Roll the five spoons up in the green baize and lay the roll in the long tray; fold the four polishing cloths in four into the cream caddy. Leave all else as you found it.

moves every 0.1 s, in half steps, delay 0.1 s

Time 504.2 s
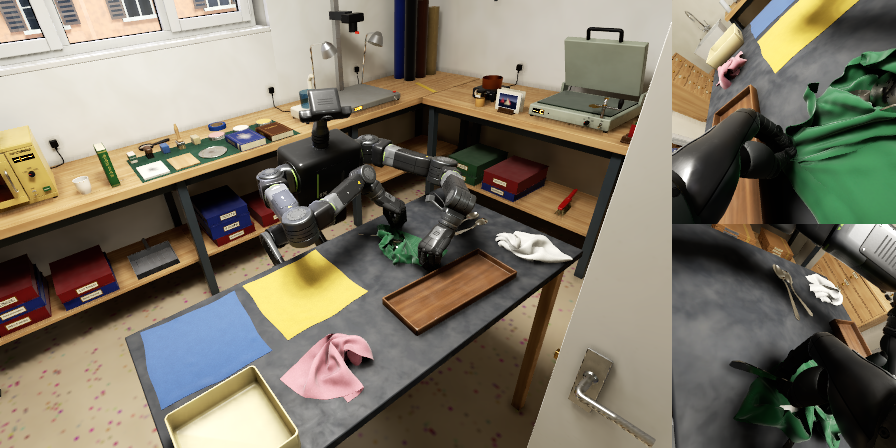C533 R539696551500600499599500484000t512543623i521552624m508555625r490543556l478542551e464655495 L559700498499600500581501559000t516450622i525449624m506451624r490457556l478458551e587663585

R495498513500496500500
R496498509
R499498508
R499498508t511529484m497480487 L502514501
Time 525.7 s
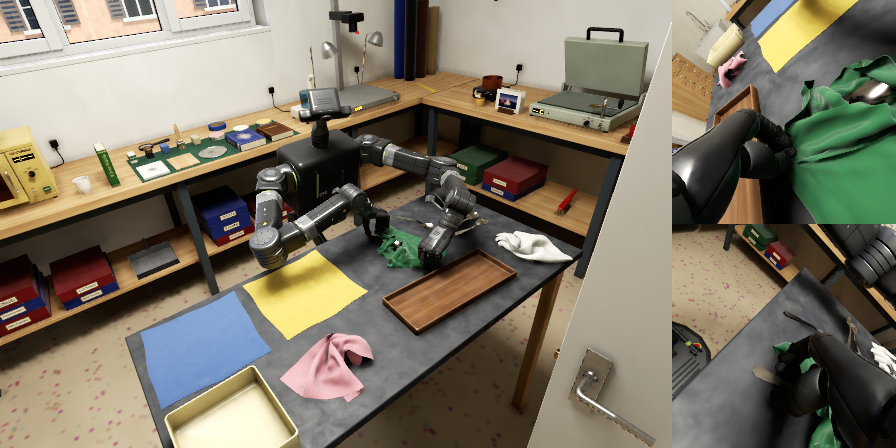C533 R520700546500600500575500566023t515528624i524566625m506566625r490540566l479539560e439668489 L559700498500600499581501559000t516450622i524450624m506451624r490457556l478458551e586663585

Rt500504500i500494500m500495500
Rt500504500i500495500m500495500
Rt500504500i500494500m500495500
Rt500499500i500499500m500494500
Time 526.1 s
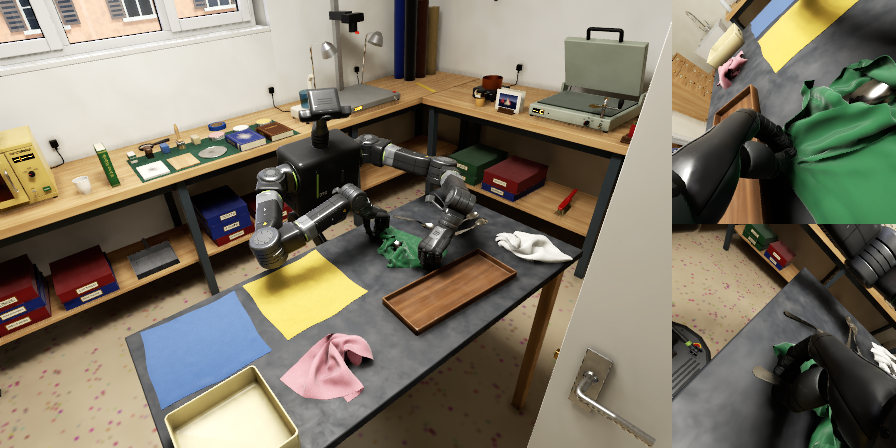C533 R520700546500600500576500566011t515533625i524559626m506559626r490540566l479539560e439668489 L559700498500600499581501559000t516450622i524450624m506451624r490457556l478458551e586663585

Rt500505499i500496499m500497499
Rt502519493i498490496m499491495r500500498l500500498
Rt504531487i497485494m499486492r500500497l501500497
Rt504534484i496483493m499484491
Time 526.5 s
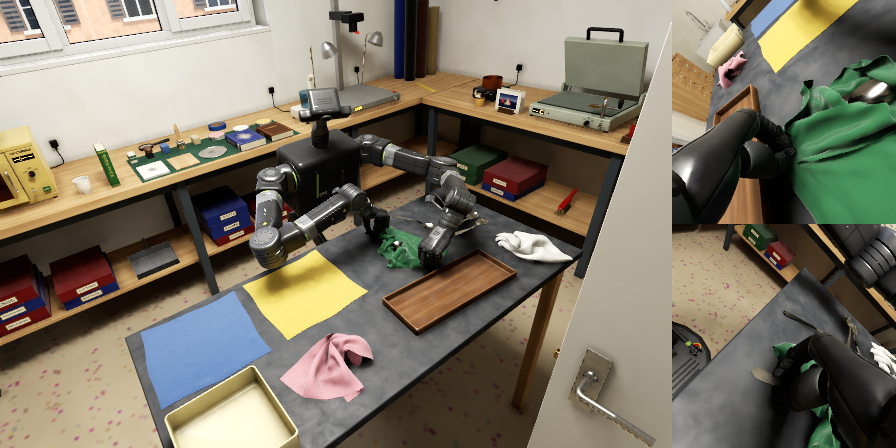C533 R520699546500600500575500566005t515535624i524554625m506556625r490540566l479539559e439668489 L559700498500600499581501559000t516450622i524450624m506451624r490457556l478458551e586663585

Rt503524489i498490496m499488494r500500497l501501497
Ri498490495r500500497
Rt503524488m496489494l500500498
Rt503524487i497489494m497488493r500500497l500500498
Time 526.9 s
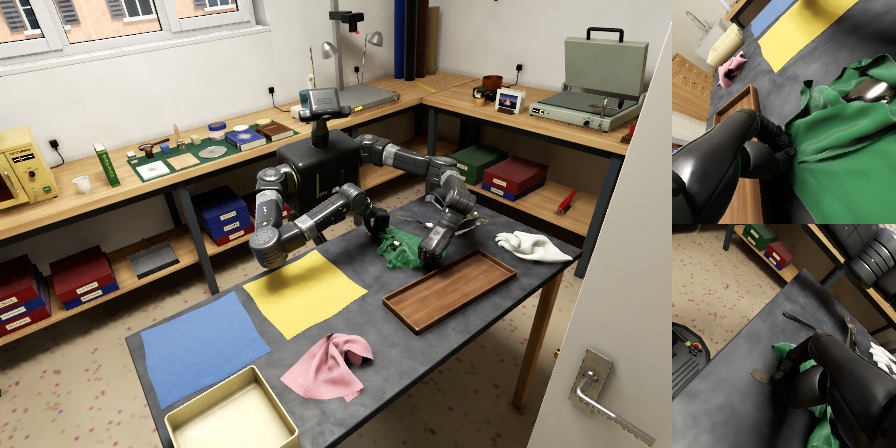C533 R521699546500600500576500566000t515543622i523550624m508553624r491540562l479540556e439668489 L559700498500600499581501559000t516450622i524450624m506451624r490457556l478458551e586663585

hold
Rt505526487i497489495m500487493r500500497l500501498
Rt506523488r500501497l500501498
Rt505518492i499489496m502492497
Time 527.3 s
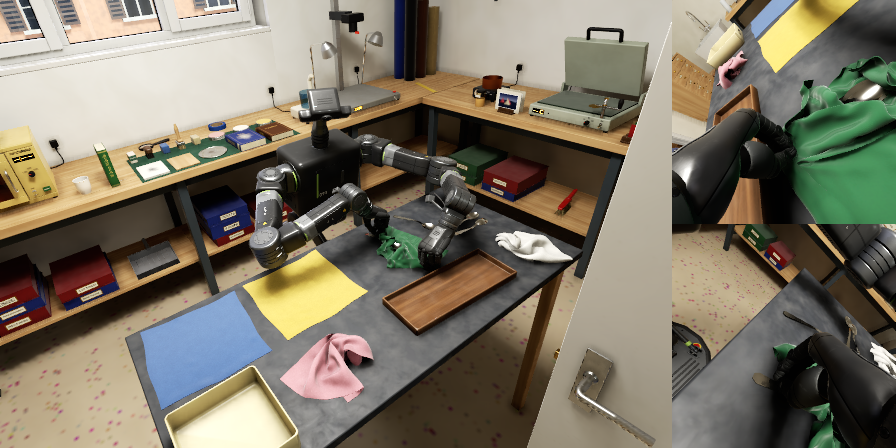C533 R521699546500600500575500566000t513547620i521551624m503550622r491540559l479540554e439668489 L559700498500600499581501559000t516450622i524450624m506451624r490457556l478458551e586663585

Rt501494504i503500501m501506503r499500508l500499507
Rt501496504i503497501
Ri501496500
Rt500499502i500493498
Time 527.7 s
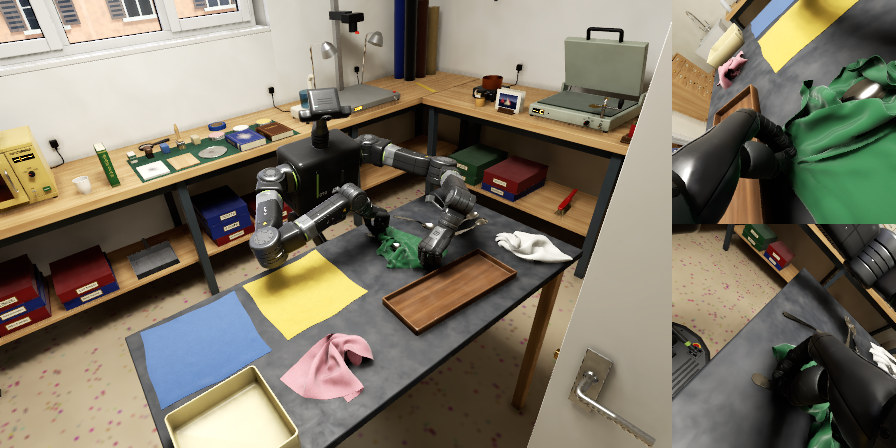C533 R521699546500600500576500566000t515547622i524554626m506554625r490540564l479539558e439668489 L559700498500600499581501559000t516450622i524450624m506451624r490457556l478458551e586663585

Rt500500501i499493498
Rt500502500i499495498m500498499
Rt502512494i496489496m500492496r500501498l500500498
R500506500t504524487i494483493m499486493r500500497l501500497
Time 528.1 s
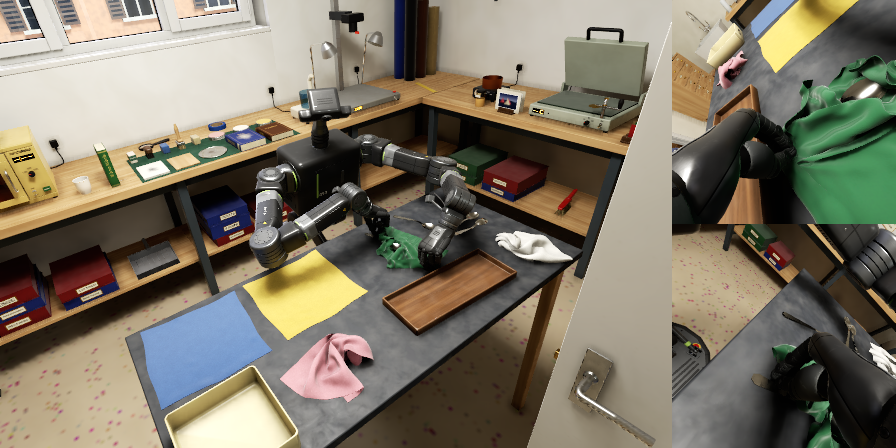C533 R521699546500600500576500566000t515547624i525551626m506556625r490540566l478539560e439668489 L559700498500600499581501559000t516450622i524450624m506451624r490457556l478458551e586663585

Rt505529483i494482491m499484491
Rt505528484i494483492m499485492r500500497l501501497
Ri495485493r500500497
Rl500500498
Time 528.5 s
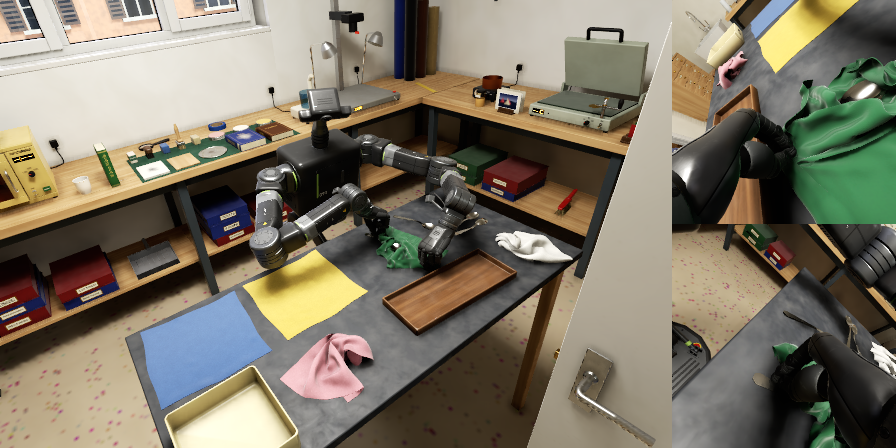C533 R521700546500600500576500566000t515550622i524548625m508553624r490540563l479540556e439668489 L559700498500600499581501559000t516450622i524450624m506451624r490457556l478458551e586663585

Rt503524487i495485493m497487493r500500497l500500498 L501512503
Rt502519491i496487494m496490494l500500498
Rt502514494i497490496m496492496r500501498l500501498
Rm496491495 L502514501
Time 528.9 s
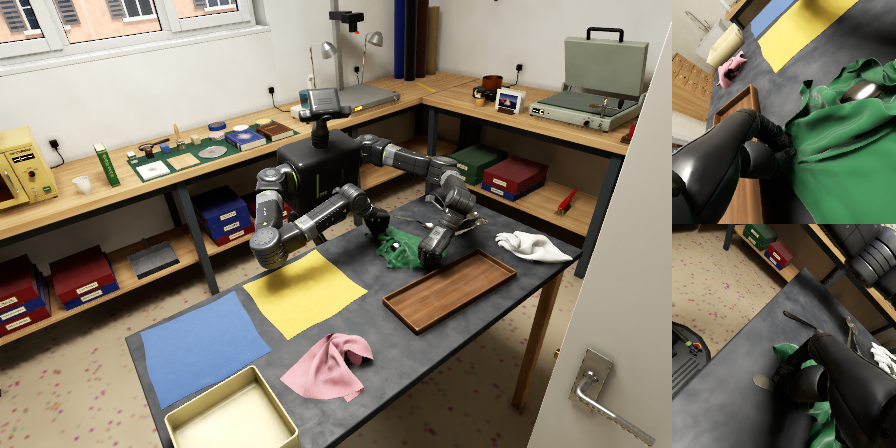C533 R521700546500600500575500566000t514549622i522548625m507555625r490540559l479540554e439668489 L559700498500600499581501559000t516450622i524450624m506451624r490457556l478458551e586663585

Rt504515493i498489495m500490495r500502499
Rt504516493
Rt504517492i497489495m500489494
Rt503518491i496489495
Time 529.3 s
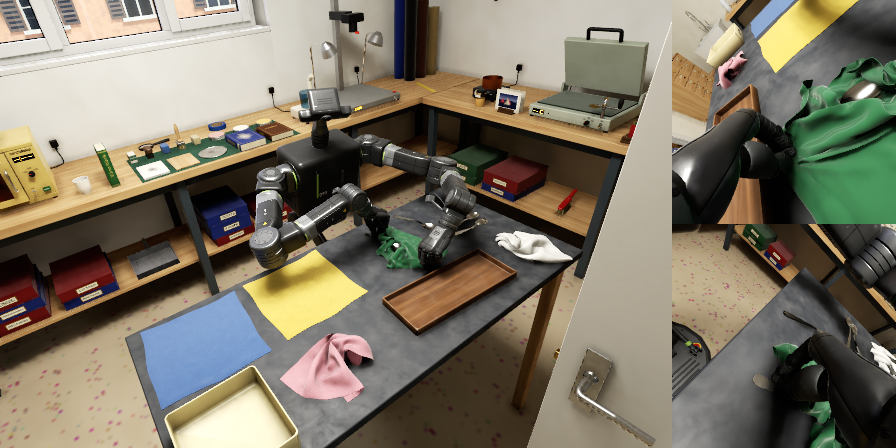C533 R521699546500600500575500566000t514550622i524548625m507554625r490542558l478541553e439668489 L559700498500600499581501559000t516450622i524450624m506451624r490457556l478458551e586663585

Rt503519491i496488495m499488494
Rt504520490i496487494m499488493r500500499
Rt505520489i497486493m498487492l500500499
Rt503522489i495486494m498486493
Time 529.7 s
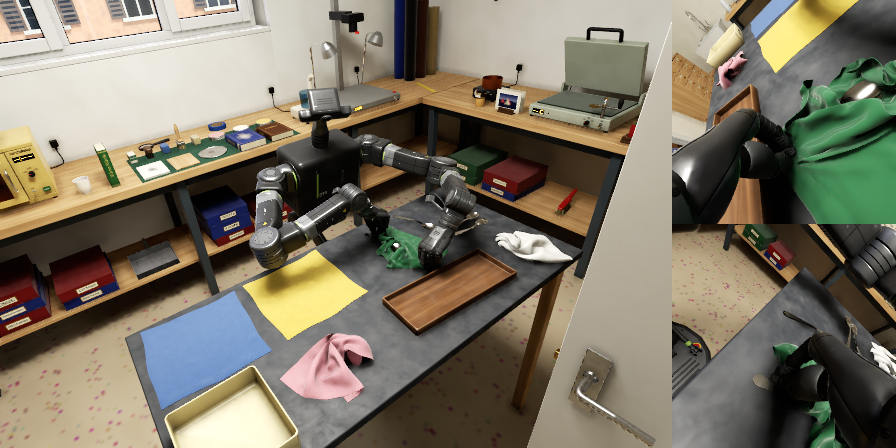C533 R521700546500600500576500566000t516551622i525547625m508554625r490542558l478541553e439668489 L559700498500600499581501559000t516450622i524450624m506451624r490457556l478458551e586663585

Rt503522488m498486492r500501499
Rt503522488m499486493
Rt503523487i495484492l500501499
Rt504524486i495483492m496485491r500500499
Rt504525486m496484491
Rr500500499
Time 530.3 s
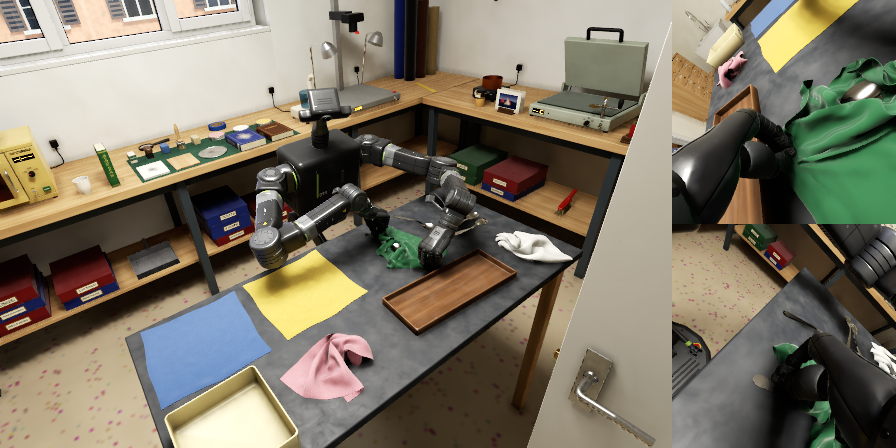C533 R521700546500600500576500566000t516552622i524548625m509554625r490543557l478542551e439668489 L559700498500600499581501559000t516450622i524450624m506451624r490457556l478458551e586663585

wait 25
Rt503519490i496489495m497489493r500500501l501499501
Rt501499498i499502499m498499497r500499502l500500503
Rt500480502i500515501m500511500r500499506l501498507
Rt500475503i500518501m501514501r500498508l500499504
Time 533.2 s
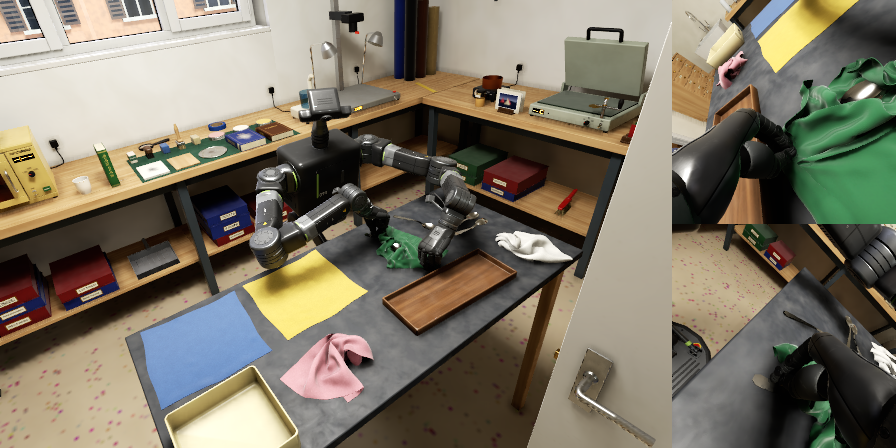C533 R521700546500600500576500566000t515552622i525547625m505553624r490542557l478541552e439668489 L559700498500600499581501559000t516450622i524450624m506451624r490457556l478458551e586663585

Rt500475504i501515501l500499503
Ri499510500r500499505l500500502
Ri499504500r500500502
hold
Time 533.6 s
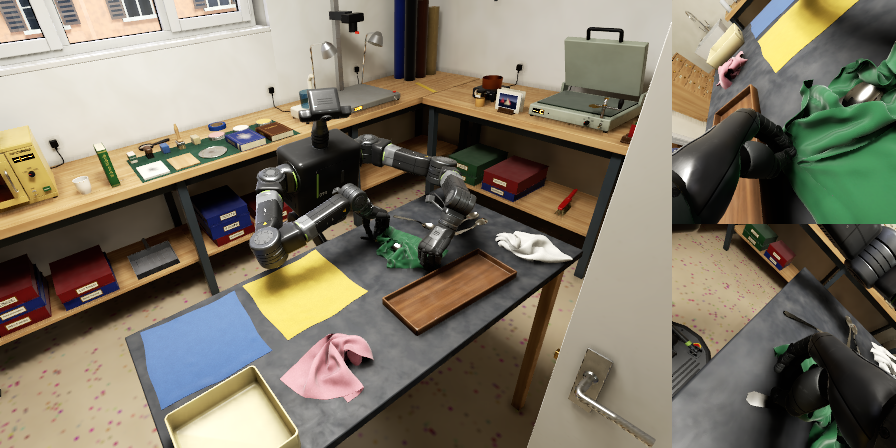C533 R521700546500600500576500566022t515529624i525564625m506567625r490540565l478540557e439668489 L559700498500600499581501559000t516450622i524450624m506451624r490457556l478458551e586663585

hold
Rl501499501
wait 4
Rt500499501
hold
hold
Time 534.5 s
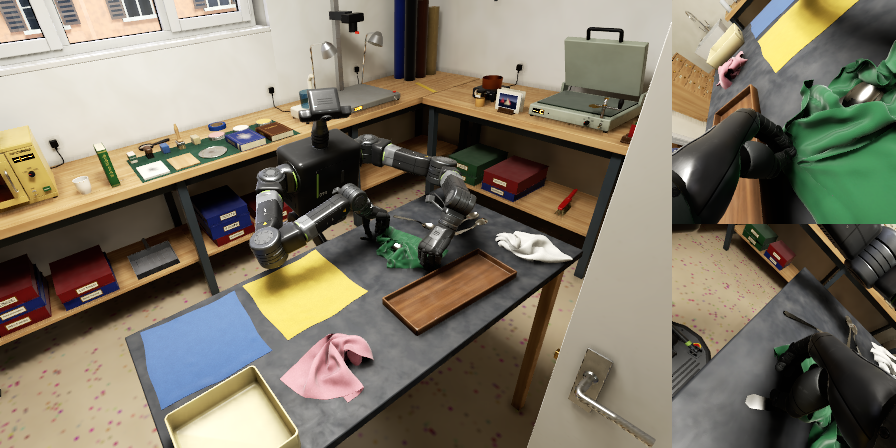C533 R521699546500600500575500566025t515527624i524567625m506567625r490540566l479539559e439668489 L559700498500600499581501559000t516450622i524450624m506451624r490457556l478458551e586663585

hold
R500502500t500500499
hold
R498504499
hold
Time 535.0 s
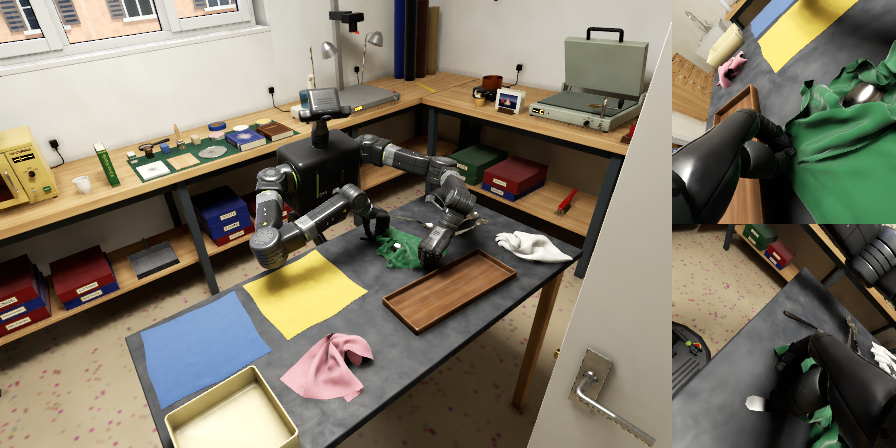C533 R521700546500600500575500566025t515527624i524567625m506567625r490540566l479539559e439669489 L559700498500600499581501559000t516450622i524450624m506451624r490457556l478458551e586663585

R498504499
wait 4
Rt500500501
Ri500499500m500500501
Rt500504500i500495500m500496500
Rt500505500m500495500
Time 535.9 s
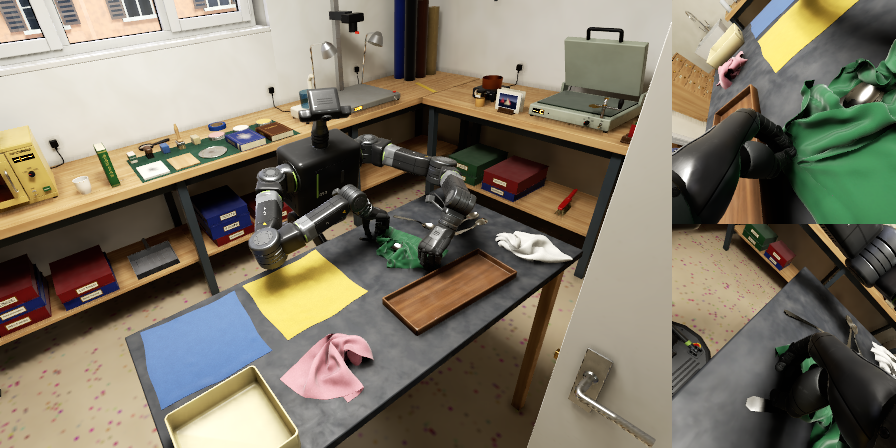C533 R520700546500600500575500566024t515527625i524566625m506567625r490540566l479539559e439669489 L559700498500600499581501559000t516450622i524450624m506451624r490457556l478458551e586663585

Rt500506500i500495500m500495500
Ri500495500m500495500
Rt500506500i500495500m500495500
R501504503t500507499i500495500m500495500
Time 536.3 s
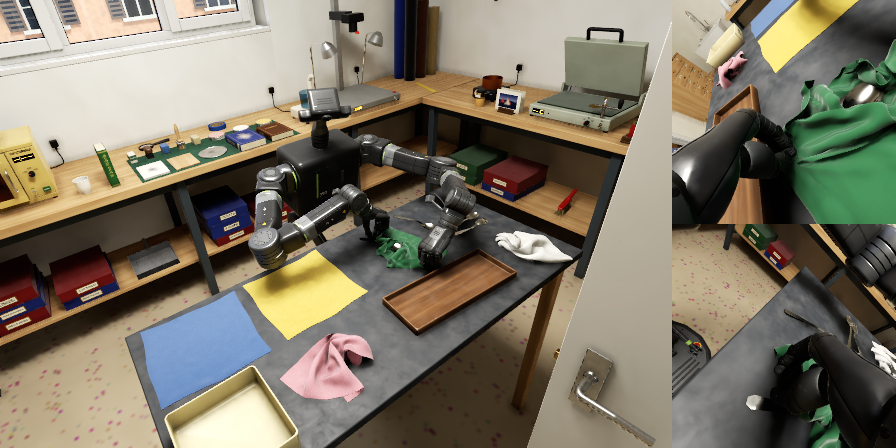C533 R520700545500600500576500566015t515530625i524560626m506560625r490540566l479539559e439669489 L559700498500600499581501559000t516450622i524450624m506451624r490457556l478458551e586663585

Rt500508499i500494500m500495500
Rt500508499i500495500m500495500
Ri500494500m500495500
Rt500505500i500494499m500495500
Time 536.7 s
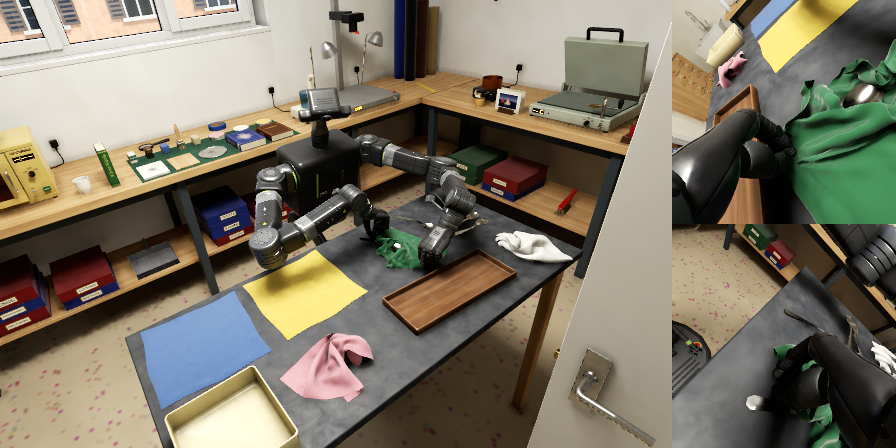C533 R520700546500600500576500566004t515536625i524554626m506555625r490540566l479539559e439669489 L559700498500600499581501559000t516450622i524450624m506451624r490457556l478458551e586663585

Rt500505500i500494499m500495500
Rt500505500m500495500
Rt500507499
Rt500507499
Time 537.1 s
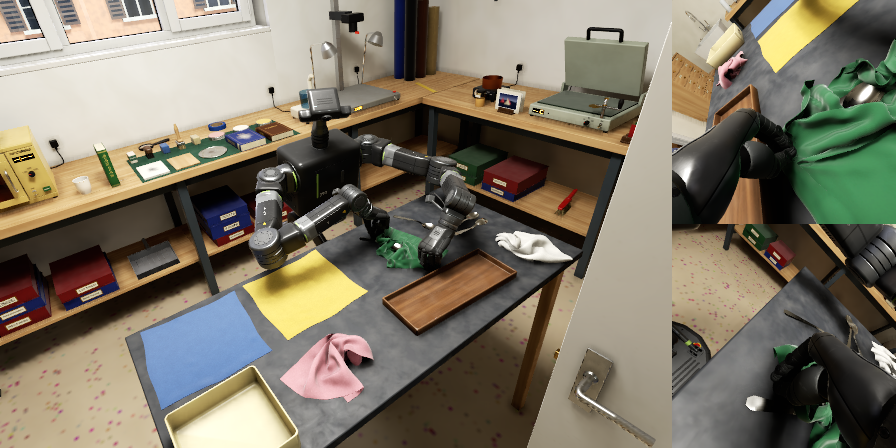C533 R520700546500600500576500566000t515540625i525549625m507549626r490540566l479539559e439669489 L559700498500600499581501559000t516450622i524450624m506451624r490457556l478458551e586663585

Rt500504499i499499500m500501499
Rt500503499i499502500
hold
hold
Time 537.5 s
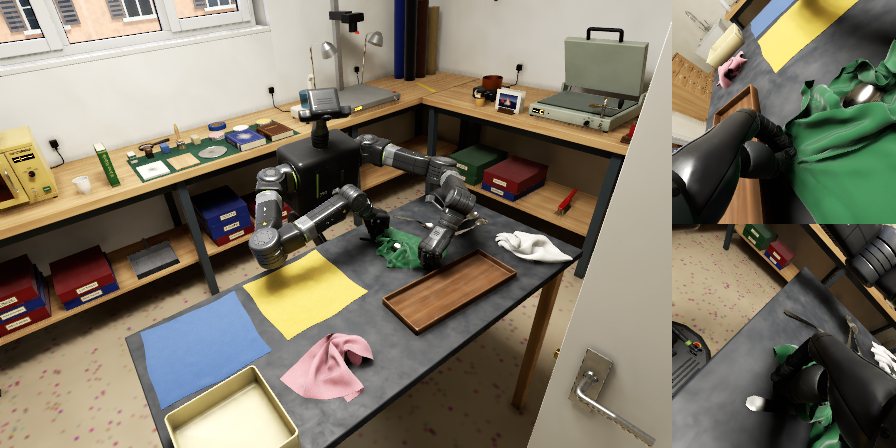C533 R520700546500600500576500566000t515540625i524549625m507551626r490540566l479539559e439669489 L559700498500600499581501559000t516450622i524450624m506451624r490457556l478458551e586663585

Rt501513496i499497499m499495498r500500499l500500499
Rt501515495i499496498m499494497r500500497l500500498
hold
Rt501509497i499498499m500497498r500500497l500501498
Rt501505498i500501500m500499499r500500499
Rt501506498r499500500l500500501
Rt502512496i499498499m499496498l500500501
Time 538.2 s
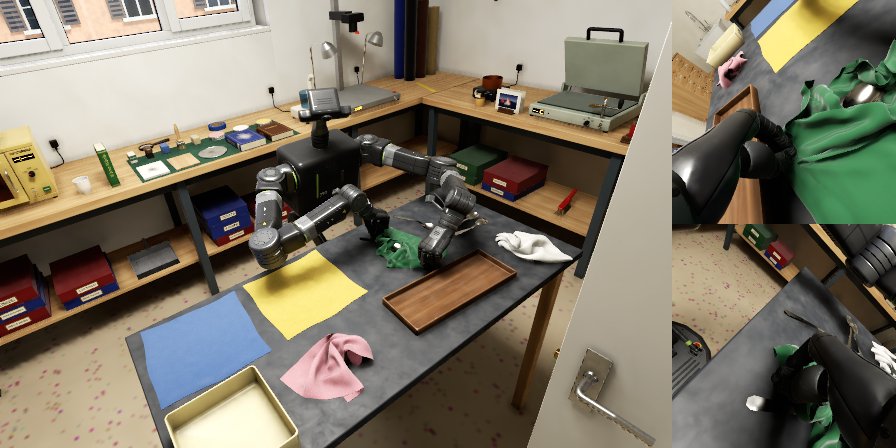C533 R520700546500600500576500566000t514541625i523548625m506550625r490540563l479540557e439669489 L559700498500600499581501559000t516450622i524450624m506451624r490457556l478458551e586663585

Rt505536481i494483491m498481490r500501499l500500499
Rr500500497l501501498
Rt505534482i495484492m498483491r500500497l501501498
Rr500500497l501501498
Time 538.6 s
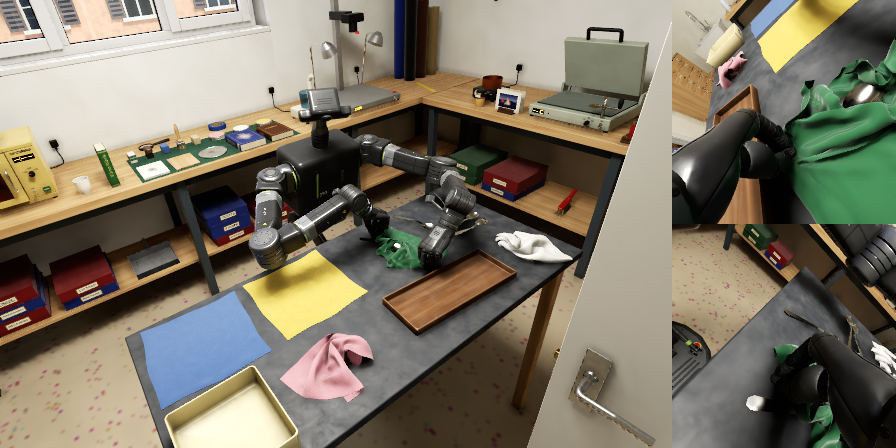C533 R520700546500600500576500566000t515544624i524546624m506546625r490541561l479540556e439669489 L559700498500600499581501559000t516450622i524450624m506451624r490457556l478458551e586663585

Rt500498500i500505501m500505501r500501498l500500498
Rt504531484i494484492m498486491r500501498l500500498
R499502502t504532482m498484490r500501498l500500498
R499500502m498483490r500501498l500501498
R499498502r500501498
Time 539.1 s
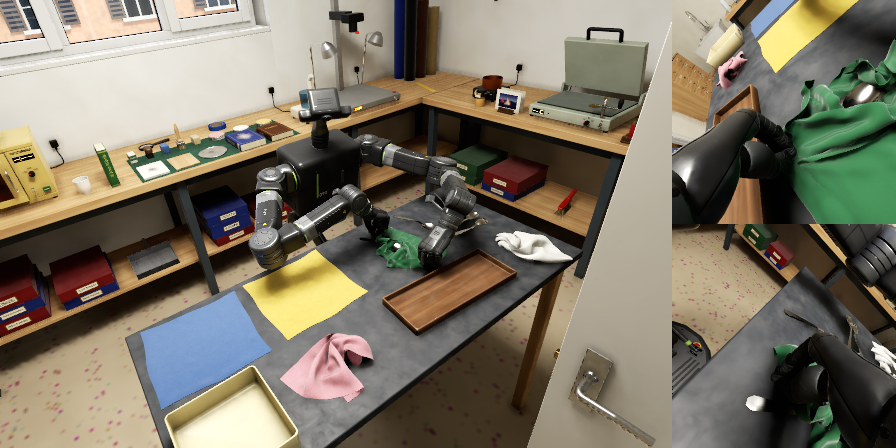C533 R521700546500600500576500566000t515546624i524548625m506546625r490541559l478541553e439669489 L559700498500600499581501559000t516450622i524450624m506451624r490457556l478458551e586663585

R499494504t504530484l500501499
R498490506r500501499l500500499
R498488506
R499488504
